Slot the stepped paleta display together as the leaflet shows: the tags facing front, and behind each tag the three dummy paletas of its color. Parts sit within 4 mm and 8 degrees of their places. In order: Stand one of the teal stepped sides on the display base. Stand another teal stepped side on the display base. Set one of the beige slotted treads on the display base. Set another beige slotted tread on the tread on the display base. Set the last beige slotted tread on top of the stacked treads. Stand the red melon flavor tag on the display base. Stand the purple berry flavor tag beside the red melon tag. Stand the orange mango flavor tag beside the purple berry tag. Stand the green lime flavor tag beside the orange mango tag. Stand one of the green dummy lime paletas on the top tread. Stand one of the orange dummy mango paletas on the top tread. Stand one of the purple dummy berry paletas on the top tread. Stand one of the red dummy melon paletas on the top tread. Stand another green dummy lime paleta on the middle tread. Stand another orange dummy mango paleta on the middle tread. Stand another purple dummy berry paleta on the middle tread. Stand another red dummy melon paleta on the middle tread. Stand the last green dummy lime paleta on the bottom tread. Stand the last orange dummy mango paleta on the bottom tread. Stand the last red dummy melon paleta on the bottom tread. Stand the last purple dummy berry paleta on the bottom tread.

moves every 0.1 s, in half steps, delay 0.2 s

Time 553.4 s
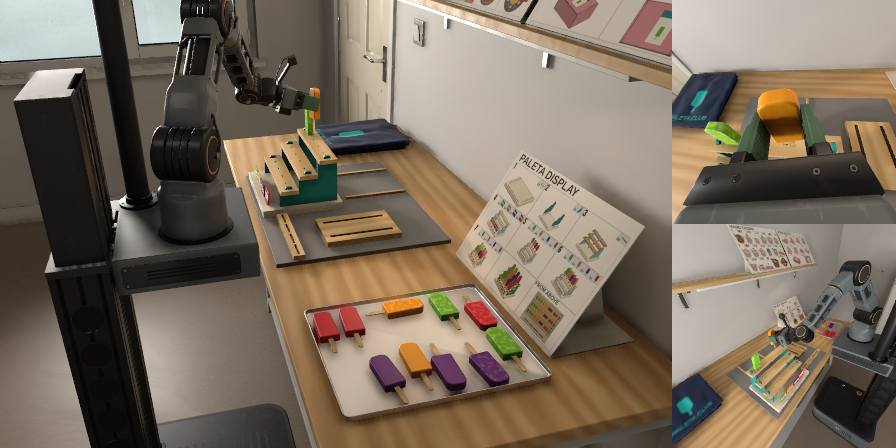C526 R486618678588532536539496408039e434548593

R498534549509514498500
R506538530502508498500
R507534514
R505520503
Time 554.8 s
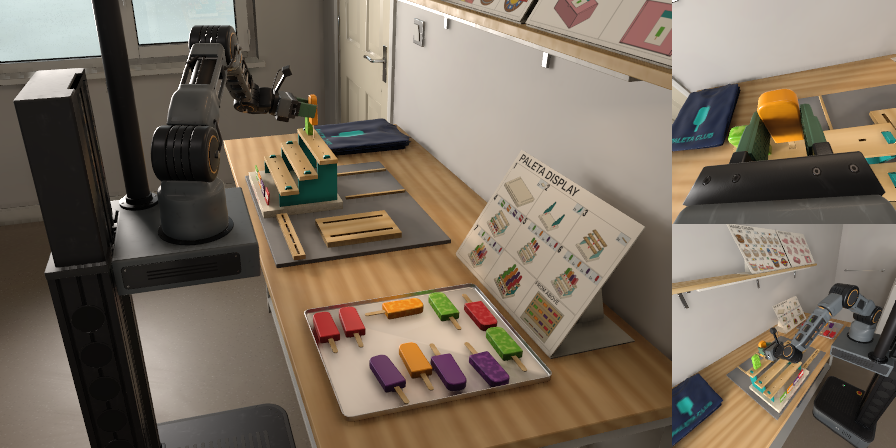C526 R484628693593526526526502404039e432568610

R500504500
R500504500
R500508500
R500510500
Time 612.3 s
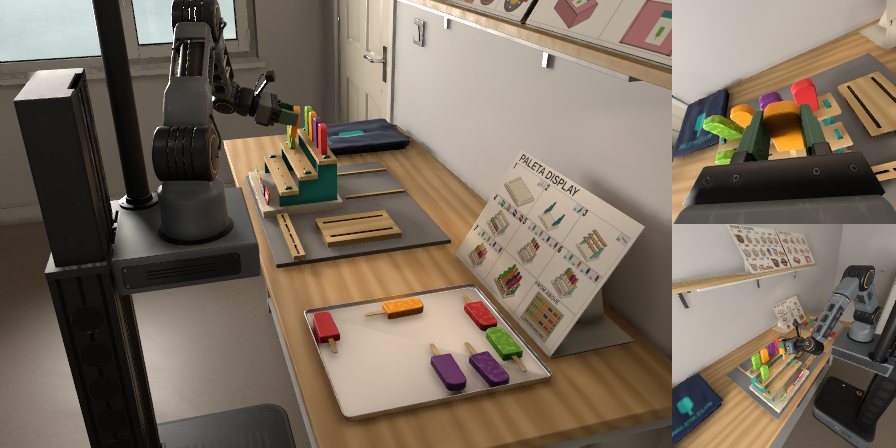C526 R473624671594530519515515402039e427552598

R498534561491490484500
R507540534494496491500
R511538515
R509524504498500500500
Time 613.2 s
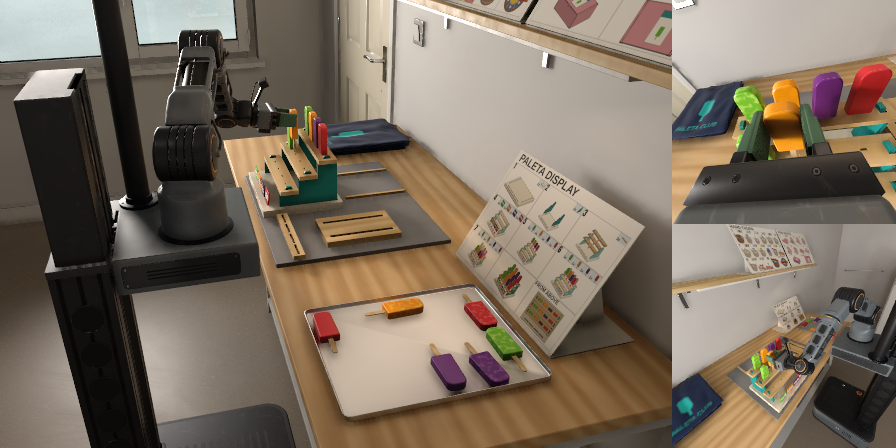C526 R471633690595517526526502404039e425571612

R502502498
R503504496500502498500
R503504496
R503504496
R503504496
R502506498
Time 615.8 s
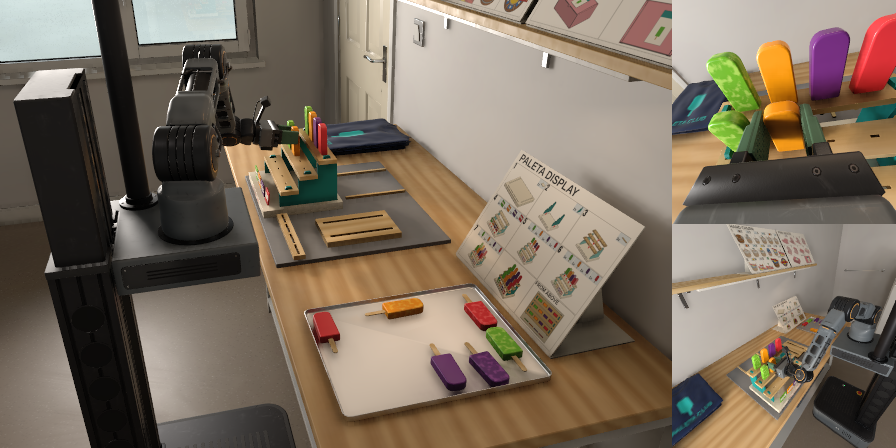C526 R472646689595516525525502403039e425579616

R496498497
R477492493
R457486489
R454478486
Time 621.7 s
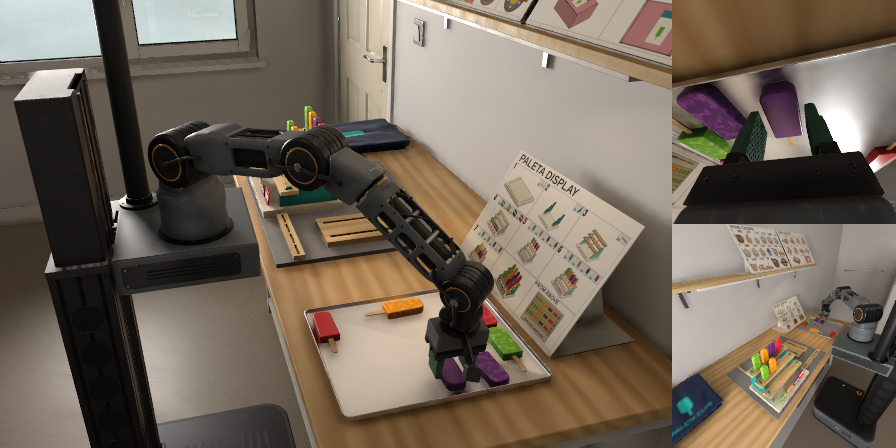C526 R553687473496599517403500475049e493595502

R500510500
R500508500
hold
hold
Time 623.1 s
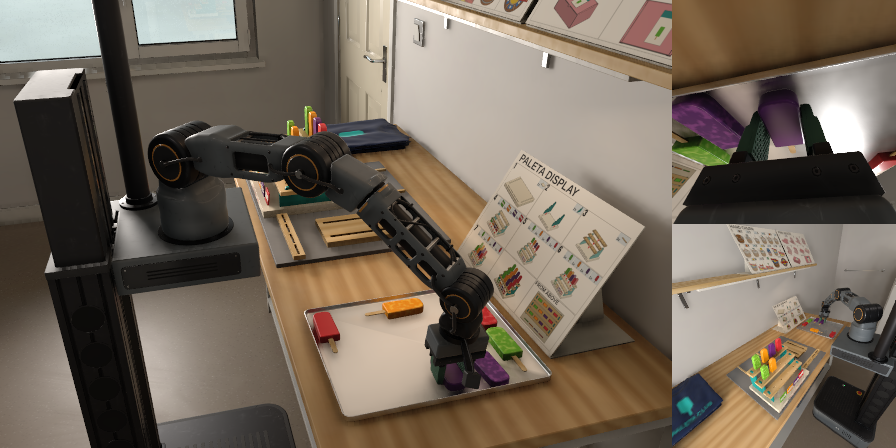C526 R553690473495599516403499475039e493598502

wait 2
R500478500
R500458502
R496452509498500502500
R490460520497498505500
R479466543495494513500
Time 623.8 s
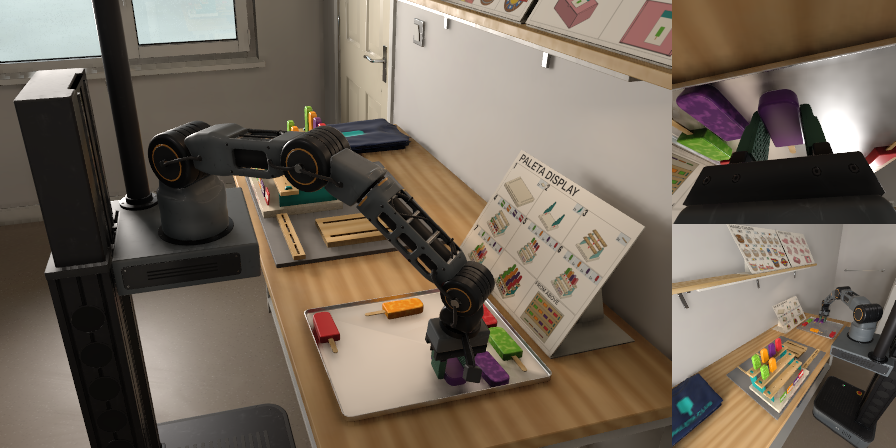C526 R553685473495599516403500475039e493594502

R466470564494492521500
R458472585488488526500
R451472600483484531500
R445470609479480530500
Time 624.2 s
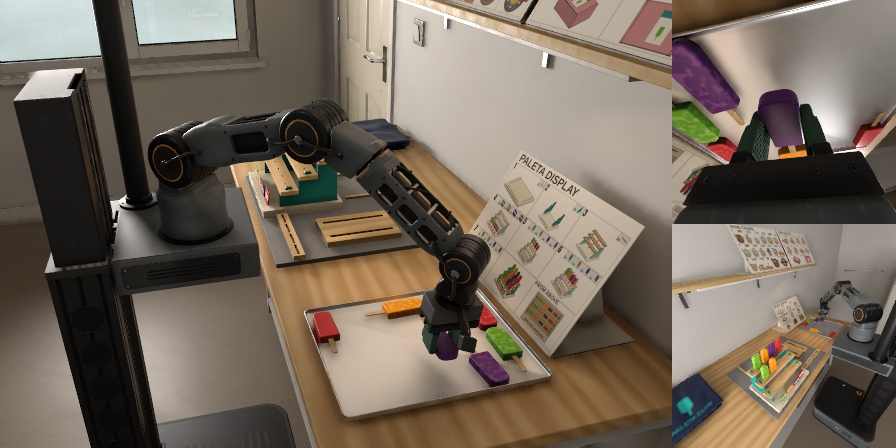C526 R549678482486598512405490472039e493583508

R445470607478476528500
R445468607474472525500
R447470607473470521500
R449470606472466517500
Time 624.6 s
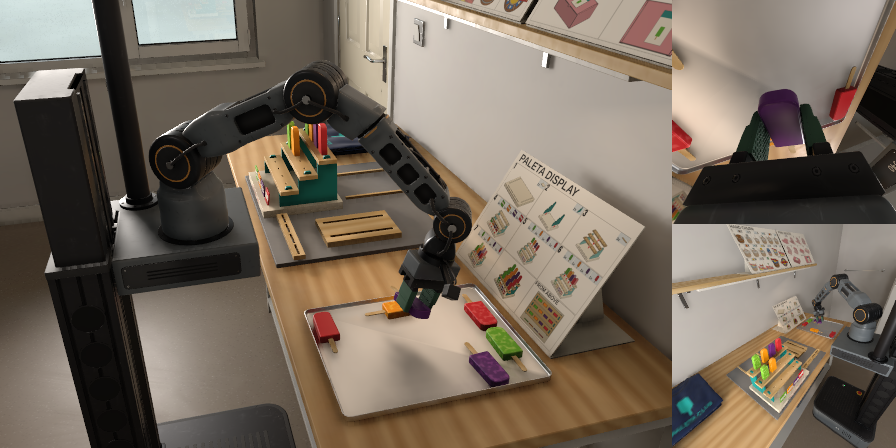C526 R537671505465593494414465462039e493570524

R452470604469462512500
R453468607468456508500
R454468605469454502500
R456470603470452496500
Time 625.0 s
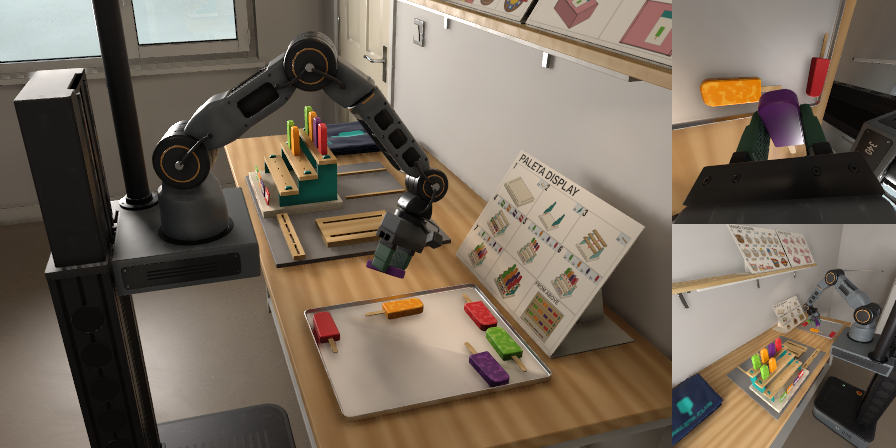C526 R526665528460584463431446452039e490561544

R460472602471450492500
R462472602474448486500
R462472602479448483500
R465472601484448480500
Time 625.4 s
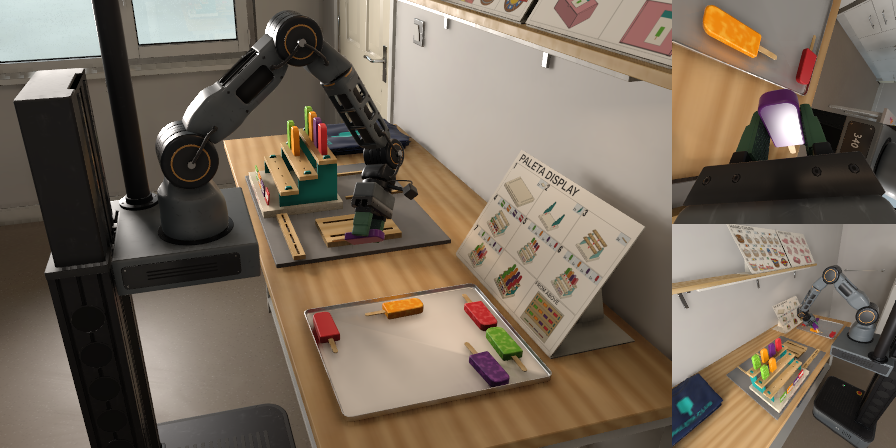C526 R517658552482572433449435444039e480555565

R466472605486448477500
R466472605491450474500
R465472609498448471500
R465472611502448470500
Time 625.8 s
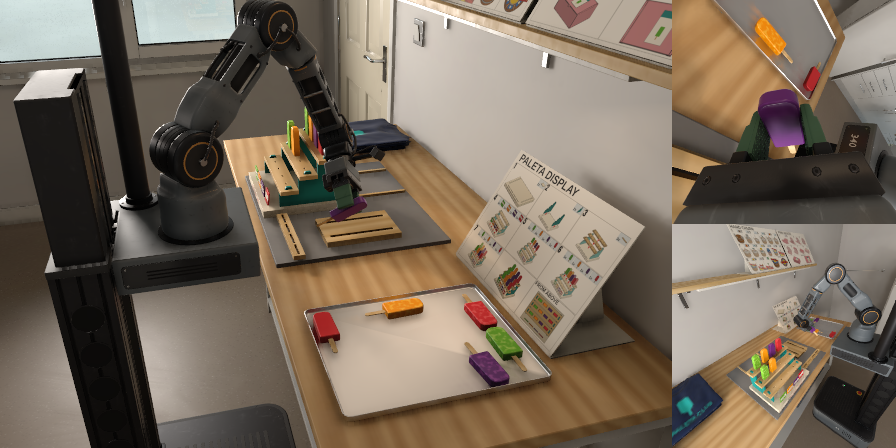C526 R508652575522561424463433435039e465551581

R464472615507450469500
R461472619512454470500
R461472621518456471500
R461472621522456472500
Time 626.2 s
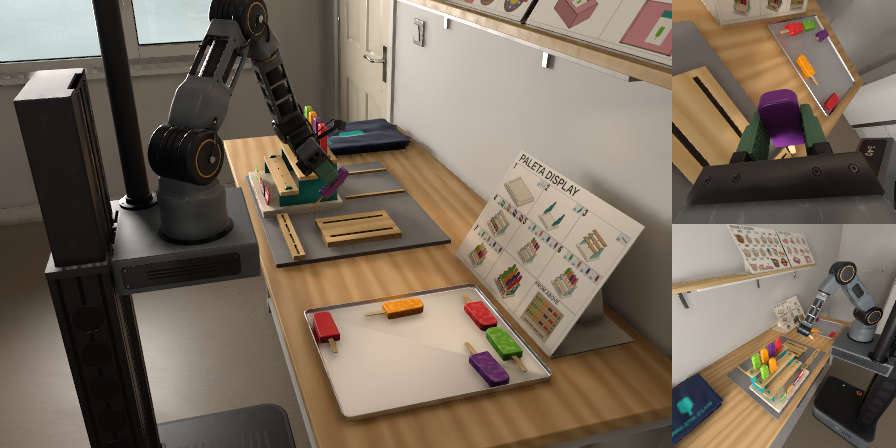C526 R500645600563551441476441423039e449549589

R458472622526460473500
R458472622530464474500
R458470622532464476500
R456470622535466479500
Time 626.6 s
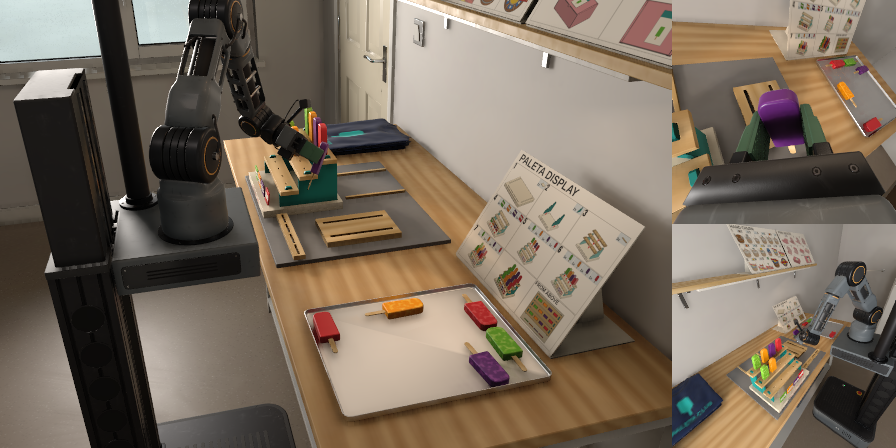C526 R491639627587541474492459409039e437549594

R457472620537470481500
R460478612536474483500
R467486601533476487500
R477500581524482491500
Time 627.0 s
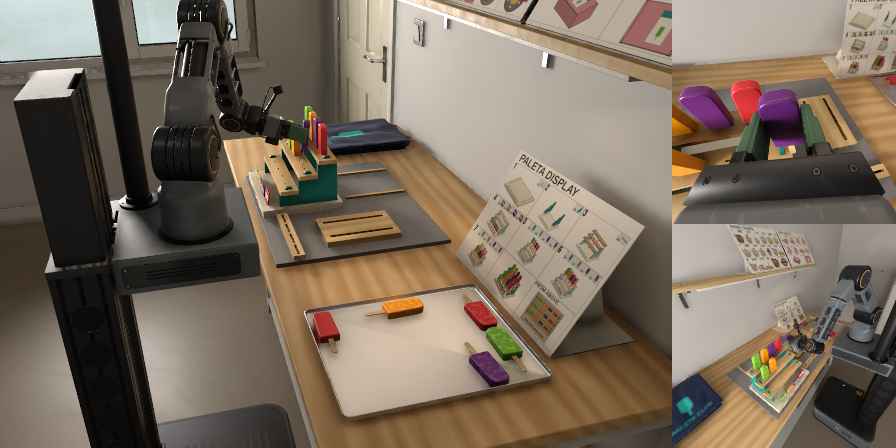C526 R480632654596528506511483402039e430552599

R490516559516488493500
R501528537509494496500
R508530518
R509518504
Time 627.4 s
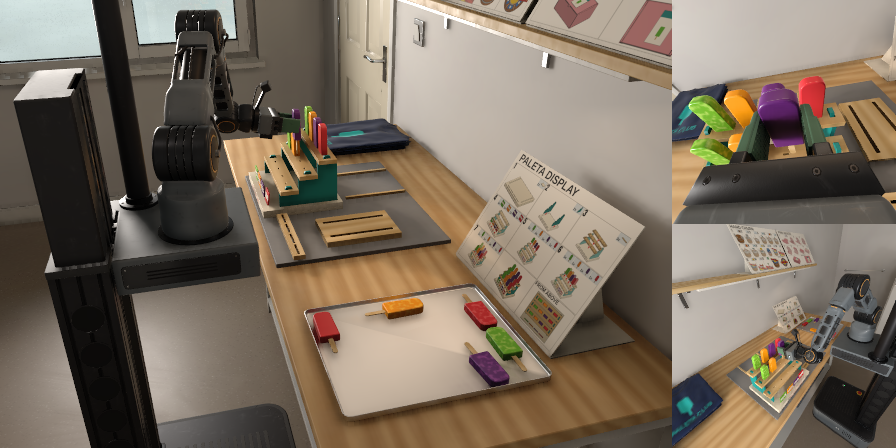C526 R474632672595517524524501403039e427560605

hold
R502502498
hold
hold
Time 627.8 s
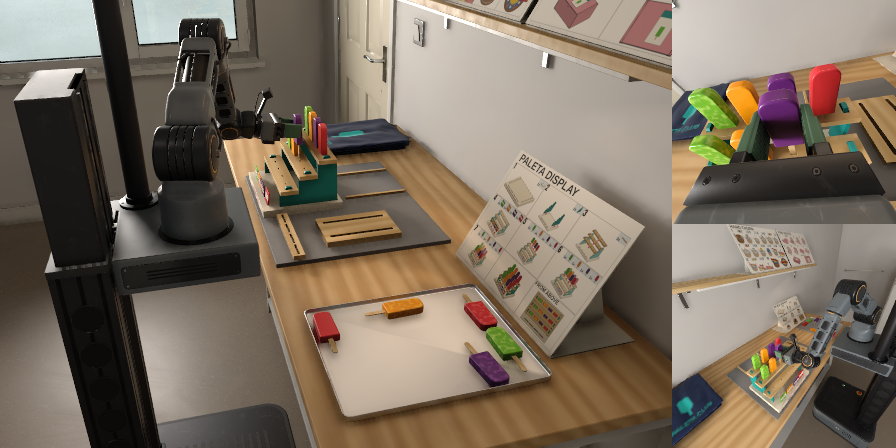C526 R475636675595516525525502403039e427564608

hold
R500498498
hold
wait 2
R500502498
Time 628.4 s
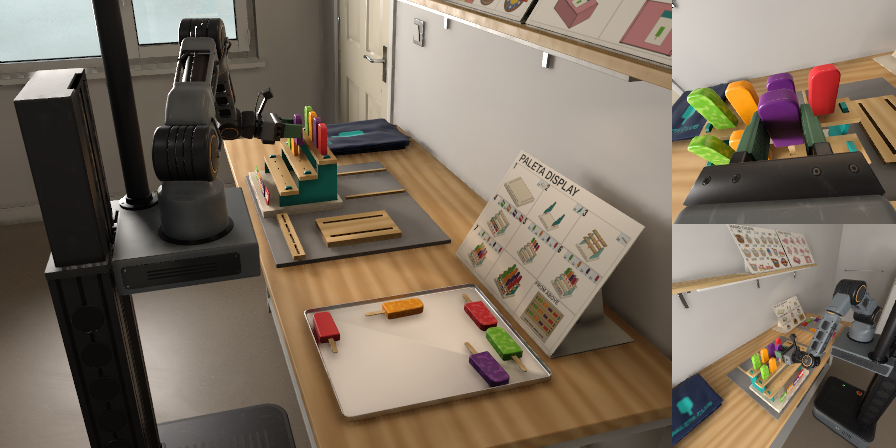C526 R475636674595516525525502403039e427564608

R500504498
R502506500
R502508500
R500508500
R500506500
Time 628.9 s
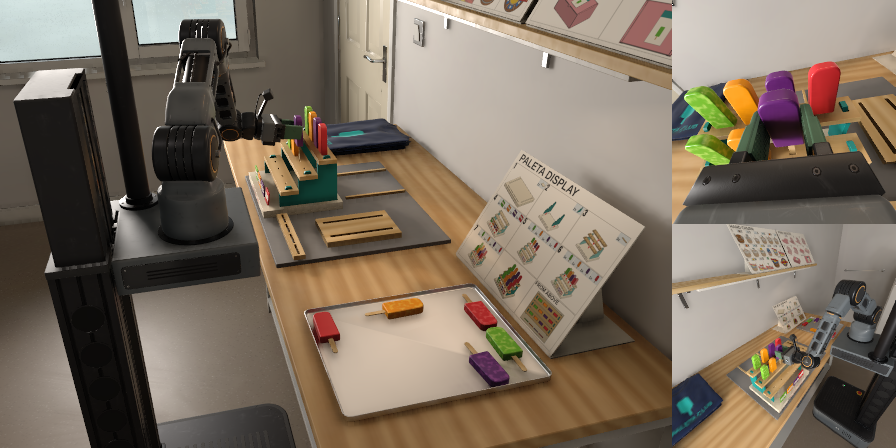C526 R475637674595516525525502403039e427564608

R500504500
R500504500
R500506500
R500510500
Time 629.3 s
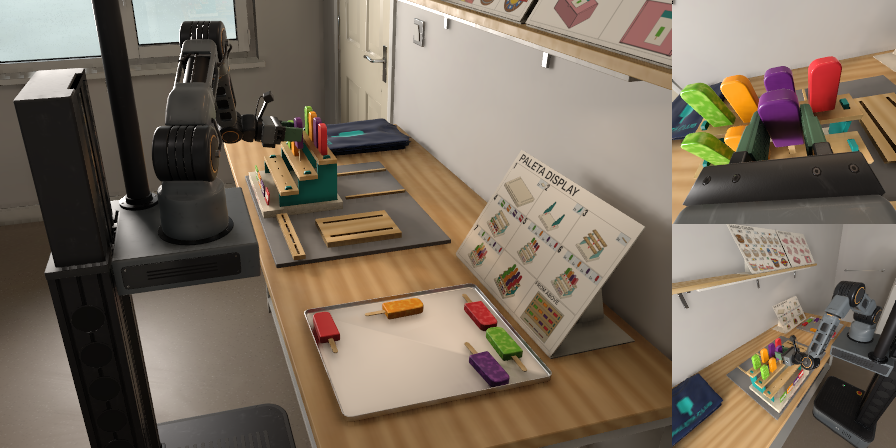C526 R475639674595516525525502403039e427565609

R500510498
R500510498
R500508498498500500500
hold
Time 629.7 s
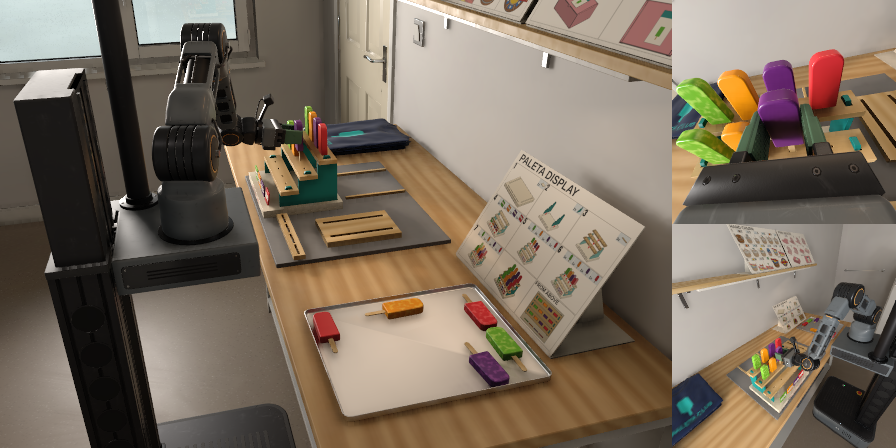C526 R475641674595516525525502403039e427567610

R500500500
hold
hold
hold
R500512500
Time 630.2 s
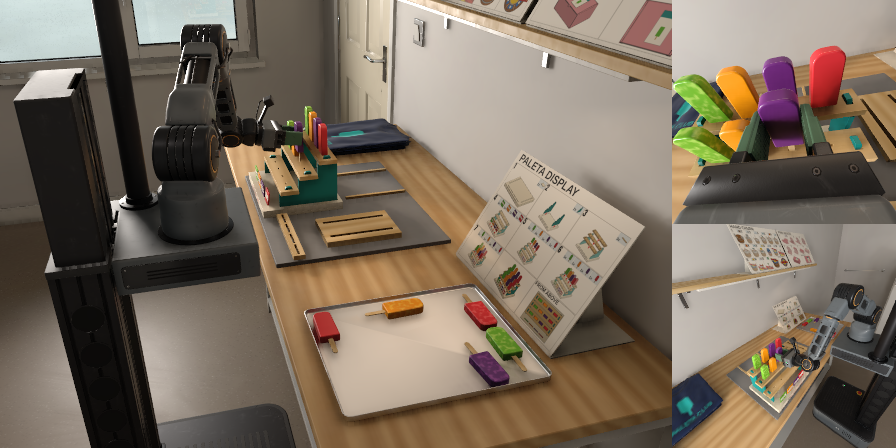C526 R475641675595516525525501403039e427567610

R500524500
R500530500
R500528500
R500524498
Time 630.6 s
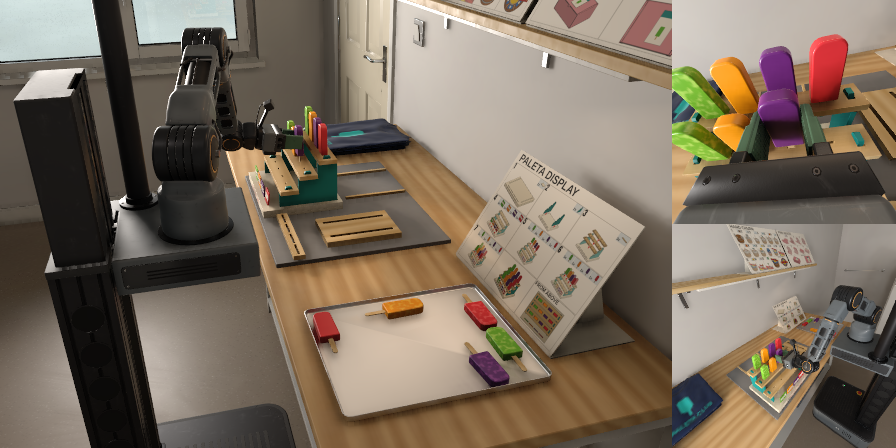C526 R475645675595516525525501403039e427569611

R500518498500500500510
R500510498500500500509
hold
hold
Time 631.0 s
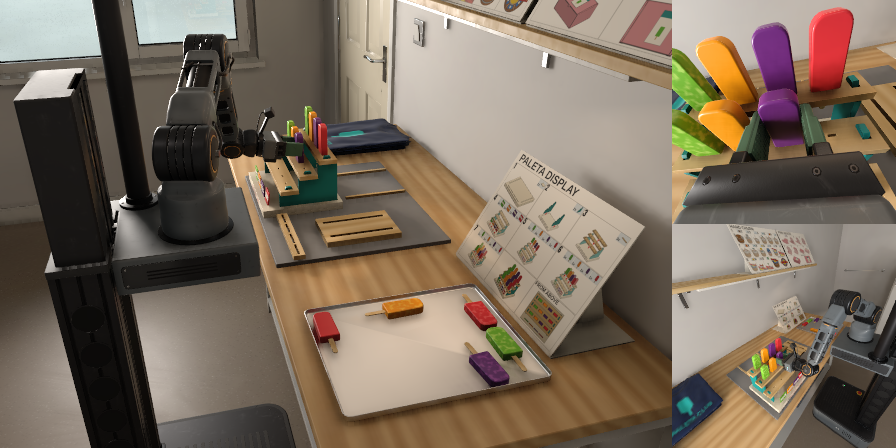C526 R475650675596516525525502403040e427573613

R496498499
R480494496
R463488490
R463476490
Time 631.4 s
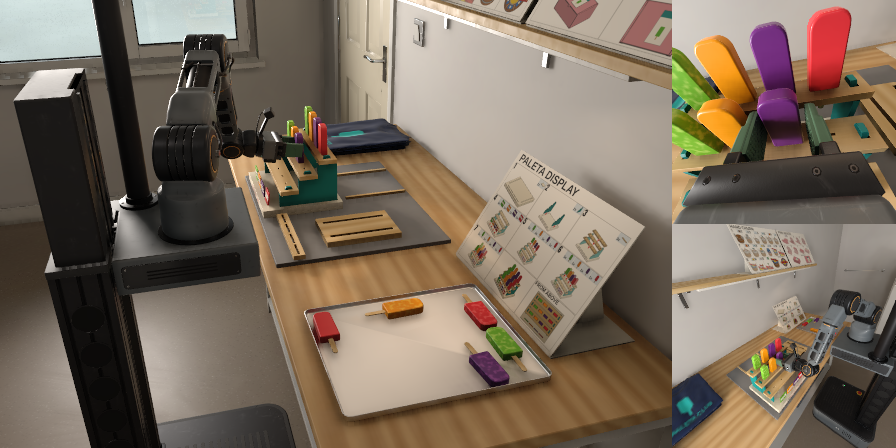C526 R475650674595516525525501403048e427573613

R471466492
R479452492
R484446489
R497454477497504504500
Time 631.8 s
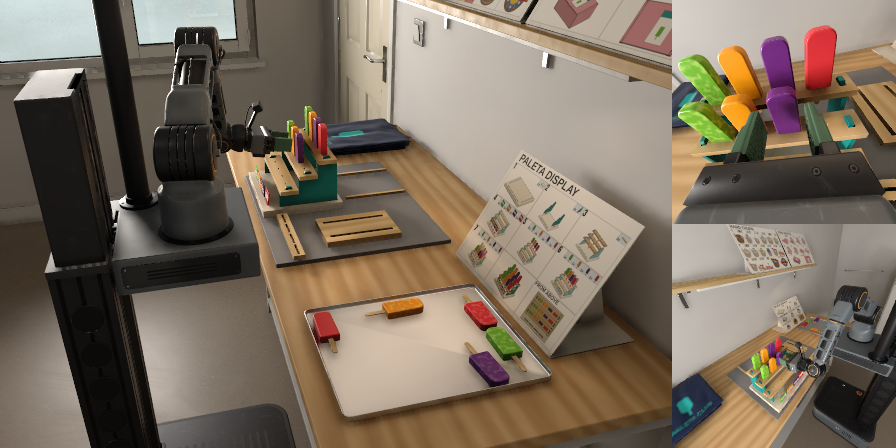C526 R467644672595516525525501403048e423569611

R514472462492510507500
R535490442484518509500
R551504423477526512500
R564518409474532515500
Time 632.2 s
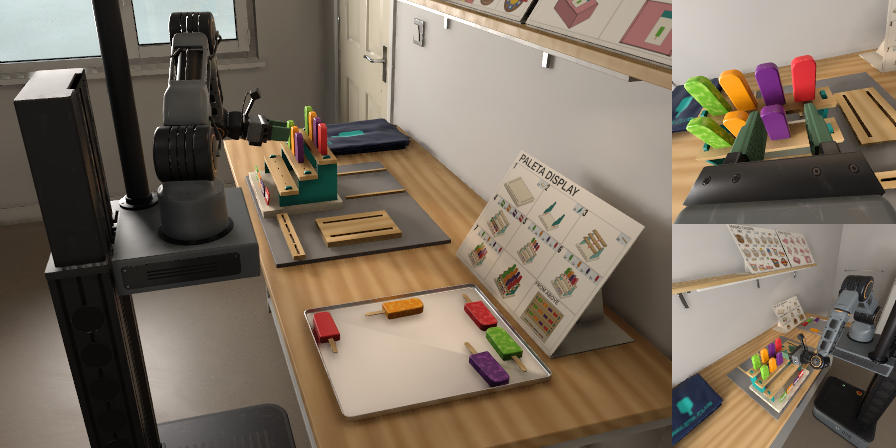C526 R468635666596521519520498402048e423560605

R573528397472538519500
R576530391471542523500
R574530389474546527500
R572530388480548528500
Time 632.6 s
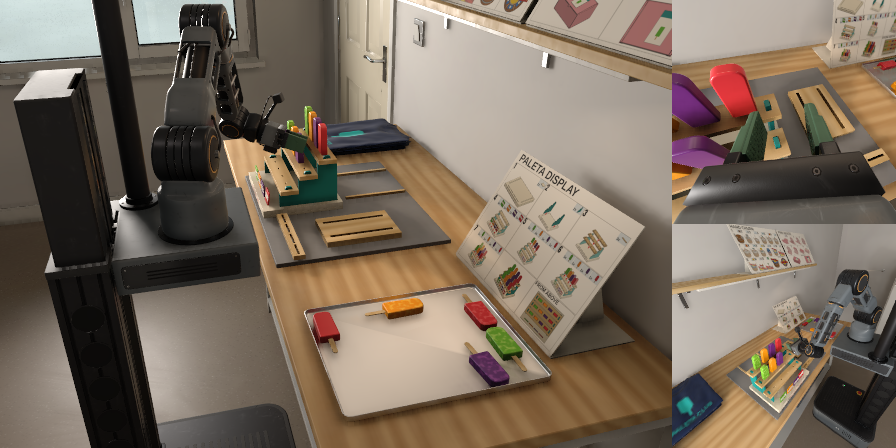C526 R483640645594534490497479402048e430555601

R572530390484548529500
R571530392488550530500
R569532392493552531500
R567530395499550533500
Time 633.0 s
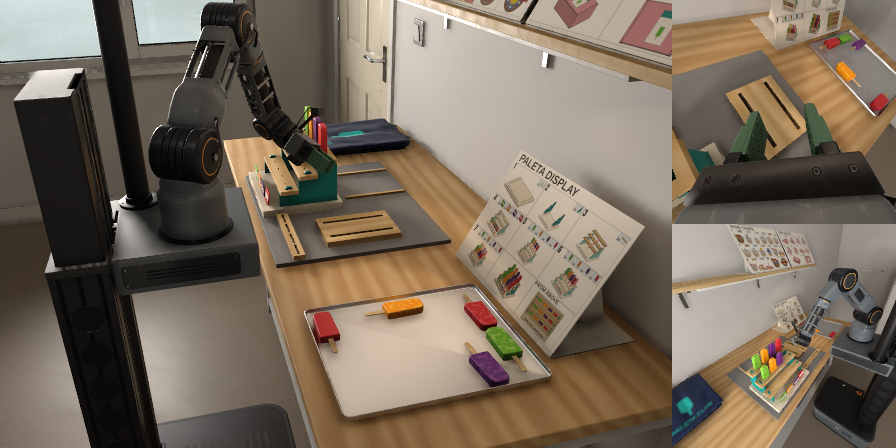C526 R499647620574548453470461413048e444554598

R567530393506552532500
R568530398510554529500
R567530402515552526500
R567530404520550523500
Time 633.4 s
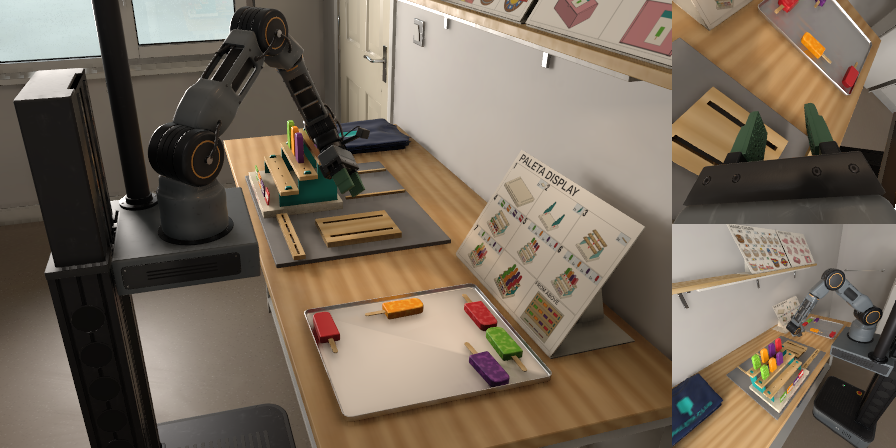C526 R514654597536563431449452429048e461556591

R567530404525548519500
R569530406527546516500
R570530408530544512500
R570530408533542507500
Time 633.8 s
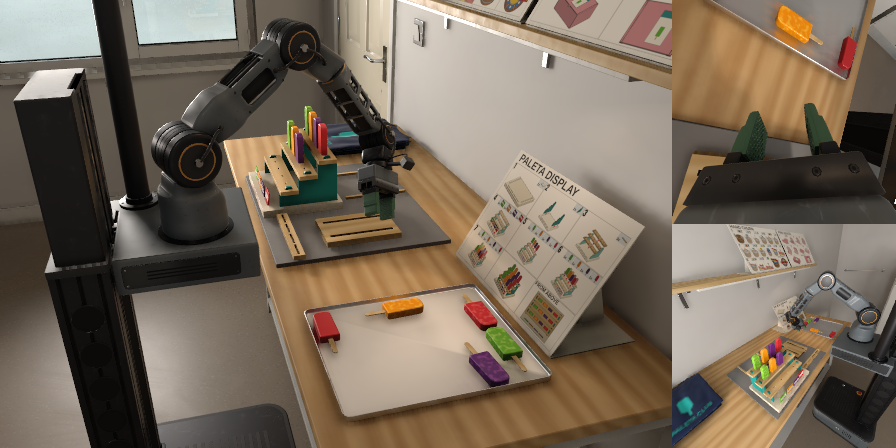C526 R529661575498578437433452444048e479561578

R572530407532538503500
R576528408533534497500
R578530410534532493500
R578530410533528488500
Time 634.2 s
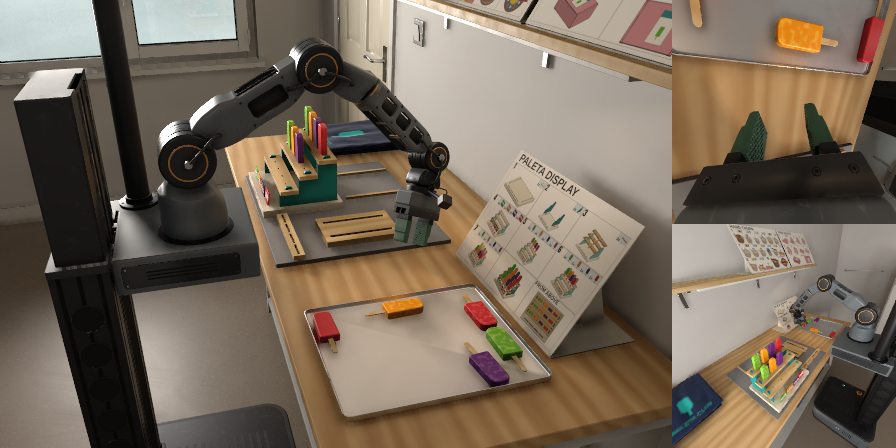C526 R545667554477590462419461456048e492568561

R578530408532526482500
R580528408531522478500
R577526414527520477500
R566528430521514478500
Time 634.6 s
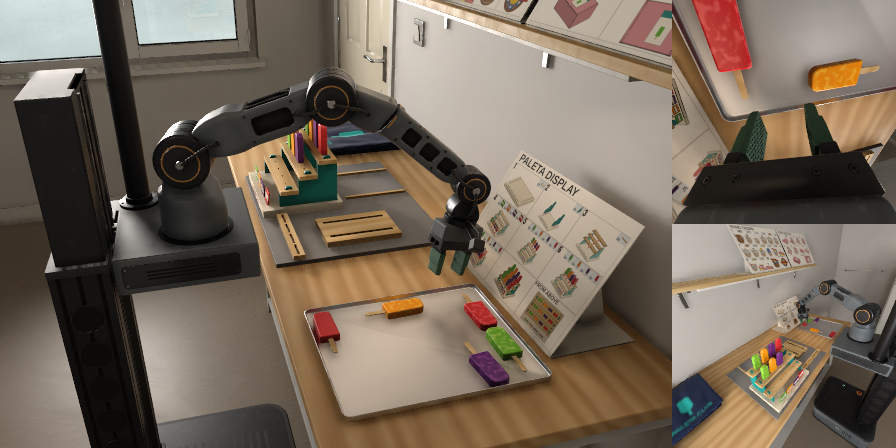C526 R563674534481598491408480467048e500579542

R553528444514510480500
R534530466509506488500
R515530485504502493500
R507518497501500496500
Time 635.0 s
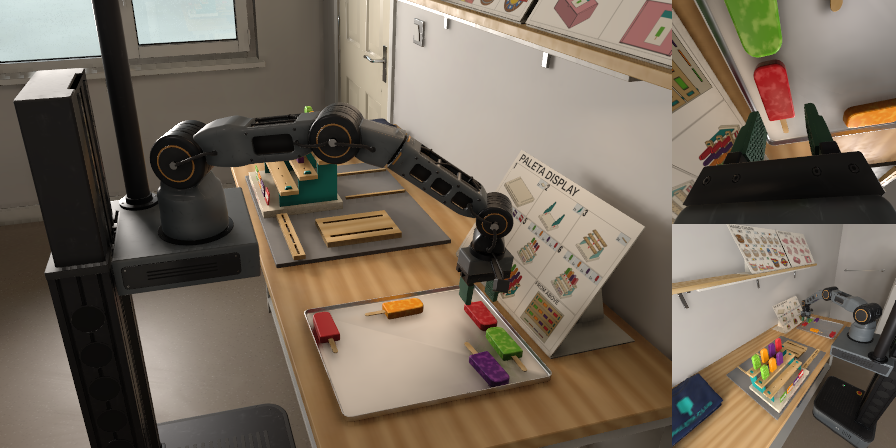C526 R576680519496600508403498475048e503593529

hold
R500500502
hold
R500502500
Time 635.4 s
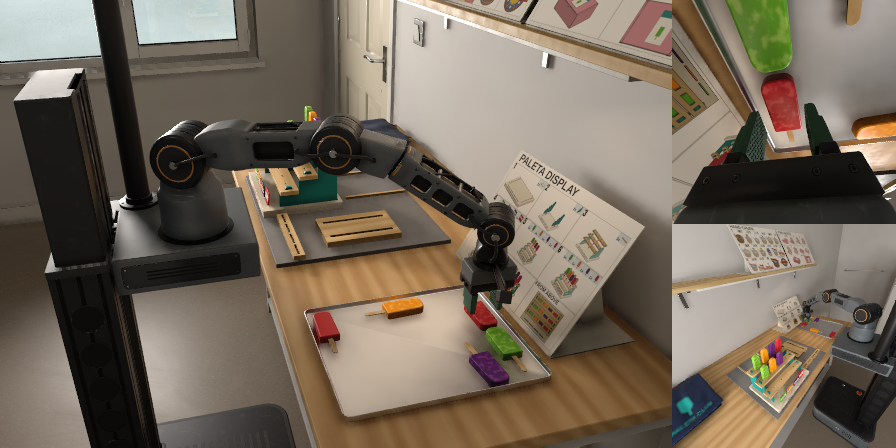C526 R577683518498600509403500475048e503598527

R502504498
R503508496
R501510496
R501510496
R501508496
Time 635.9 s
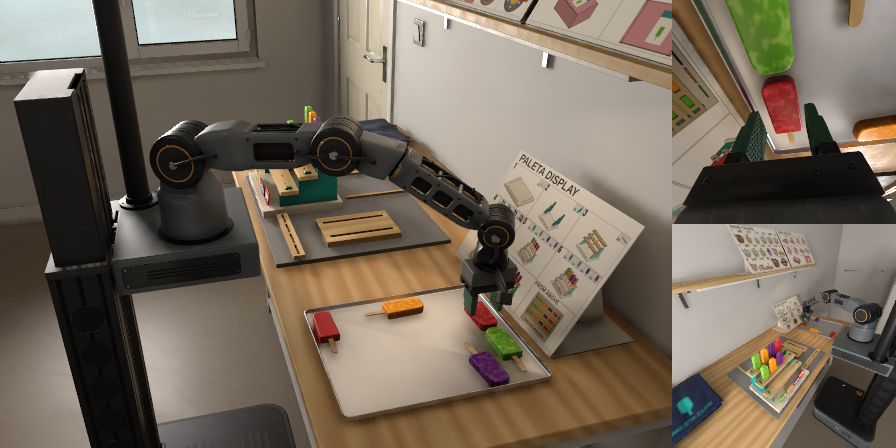C526 R577684517498600509403500475048e503599527

R500510498
R500512500
R500512500
R500510500
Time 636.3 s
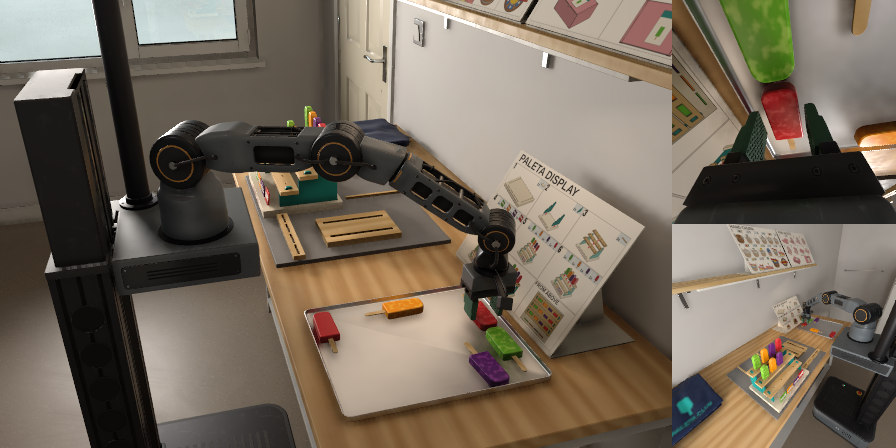C526 R578686516498600509403500475048e503601527

R500510500
R500512500
R500512500
hold
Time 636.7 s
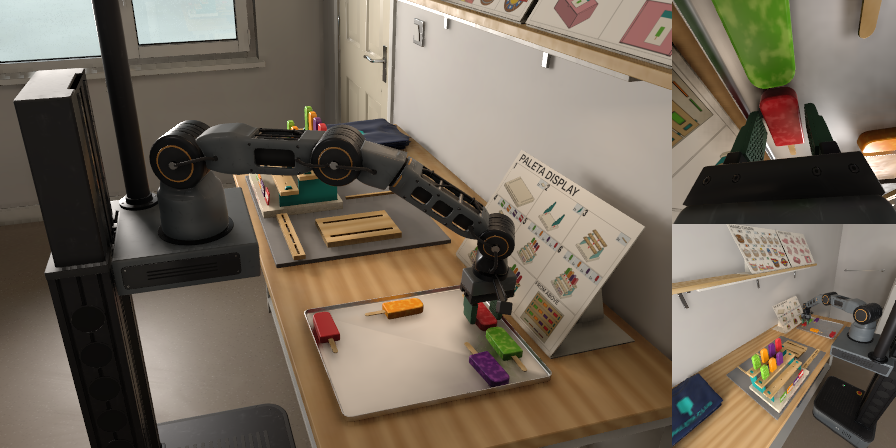C526 R578688516498600509403500475048e503603527

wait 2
R500500502500500500460
R500500500500500500460
R500500500500500500460
R500500500500500500460
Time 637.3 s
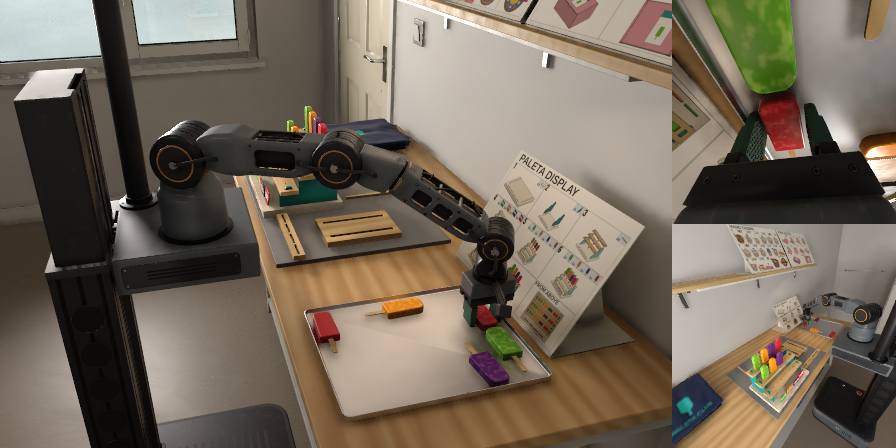C526 R578690517498600509403500475048e503605527

R500500500500500500490
R500500500500500500490
R500500500500500500490
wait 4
R500478500
R498458502
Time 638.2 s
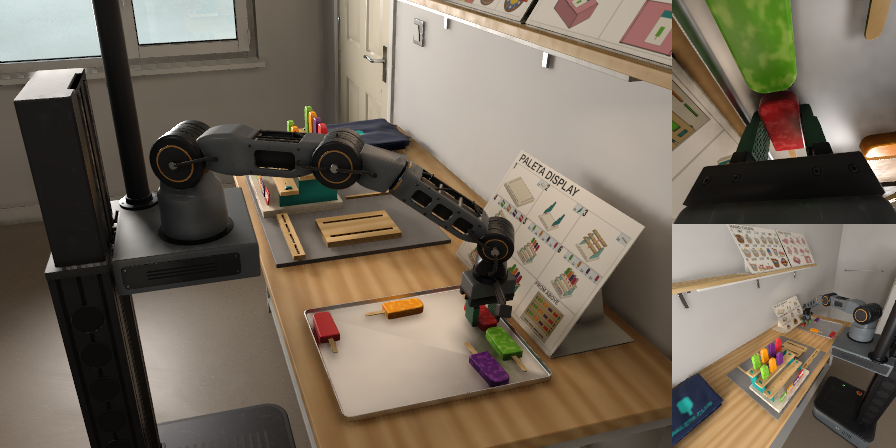C526 R578690517498600509403500475039e503605527

R492450509497498504500
R484458519494498507500
R470464539487494514500
R452466555480490518500
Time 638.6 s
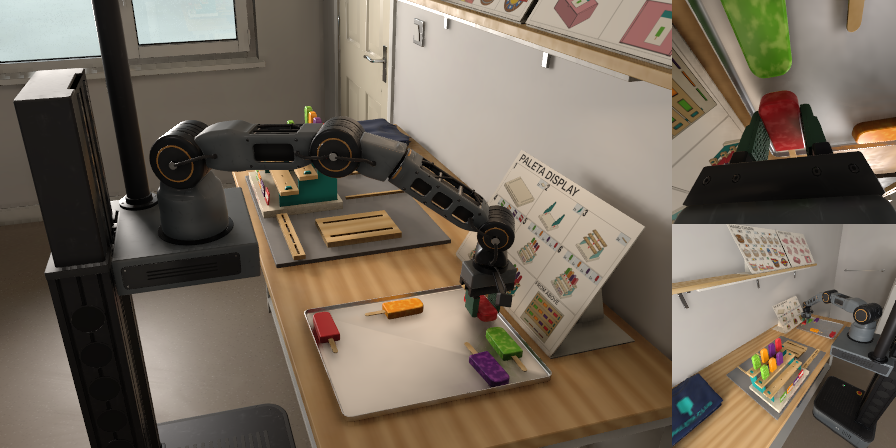C526 R577683517497600508403499475039e503598528

R436466574473486521500
R425464585469482522500
R422464592463478521500
R424464590460474516500
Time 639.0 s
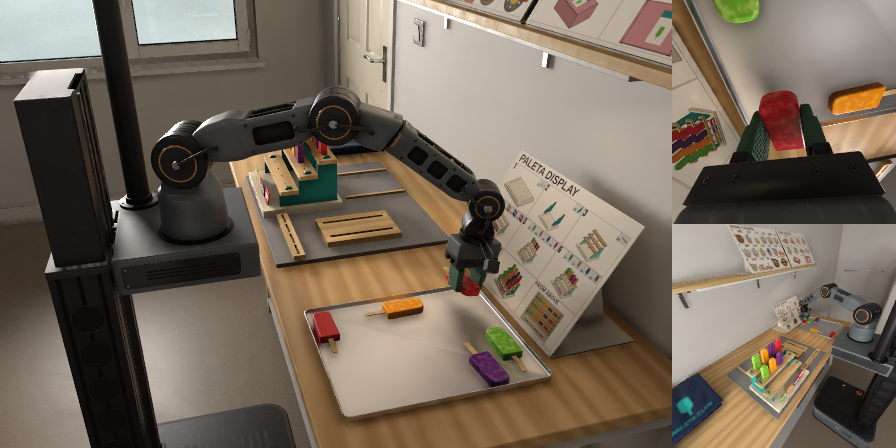C526 R567675529486599493406484469039e501584537

R424462592459470510500
R426460593460466504500
R428462591460462498500
R430462592460460494500
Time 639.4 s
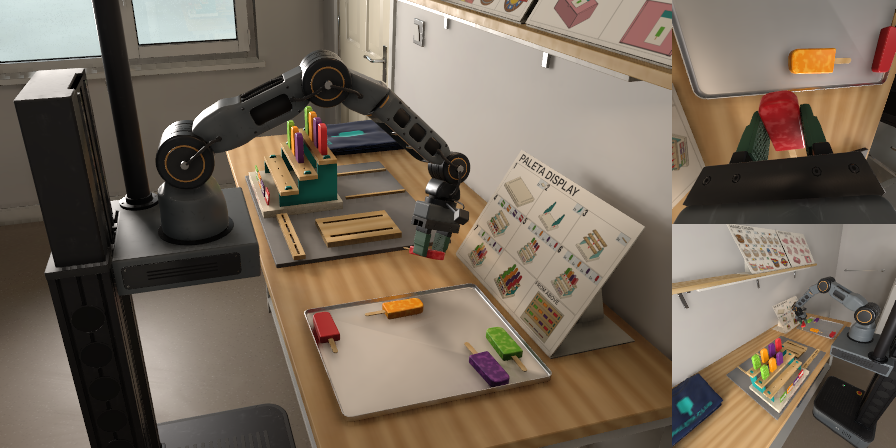C526 R550668549479590462416464460039e495571555

R431462594464458488500
R433460594467454483500
R436462593472450480500
R440462594474450476500
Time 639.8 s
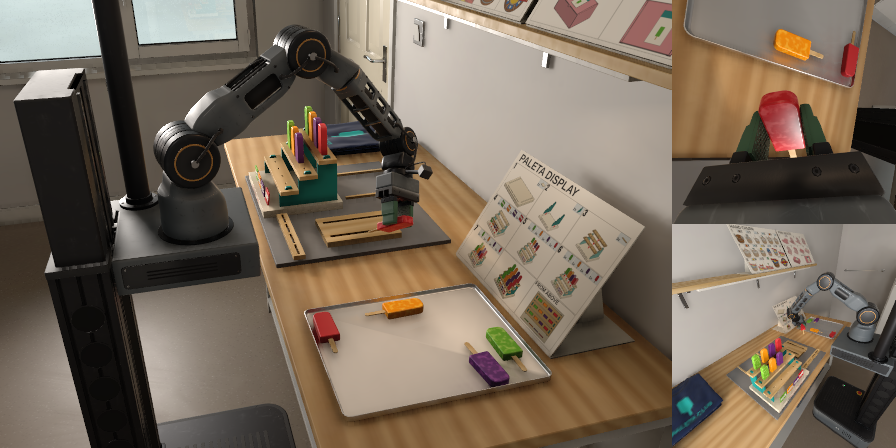C526 R535659569500575434427454448039e483562573

R442464594479450473500
R441464596486450470500
R440464594492448470500
R441466596496448469500
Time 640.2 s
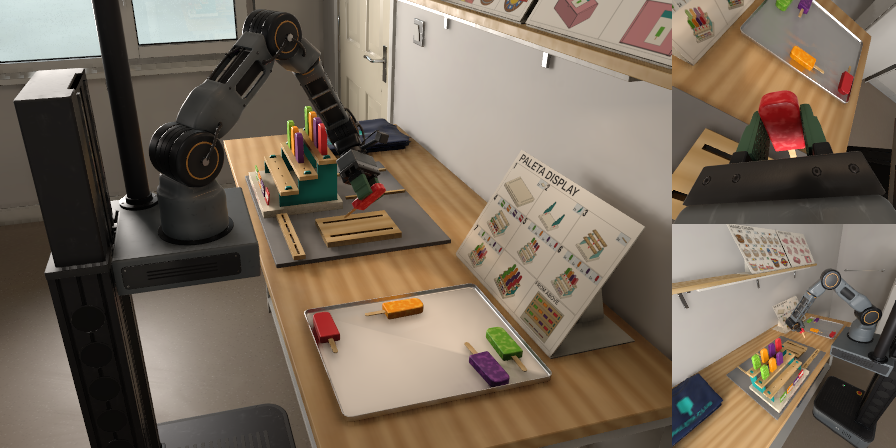C526 R521651590540557428442455432039e466557587

R443466596502450470500
R441466598508450469500
R438464600512450470500
R433464605516448471500
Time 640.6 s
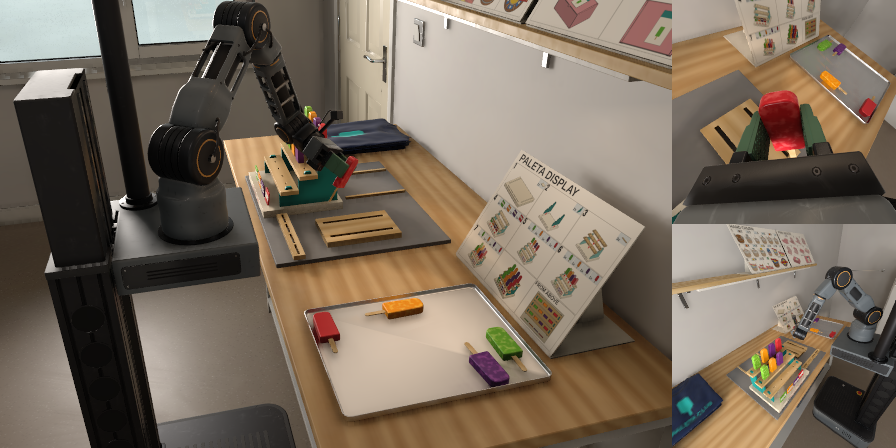C526 R508643612576541450463464414039e450553594

R433464607522450474500
R433466605527452477500
R438470600529456479500
R444480591526462483500
